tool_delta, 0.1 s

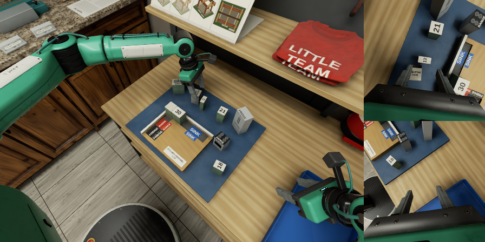R 271 516 99, -17 89 42, 93 0 37, 58. L 41 569 504, 27 95 -15, -50 0 -87, 58. Base. Camera 691, -4 85 53, 100 5 0

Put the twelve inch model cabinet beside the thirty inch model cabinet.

R500500500 L500500505500500500500 B500500500
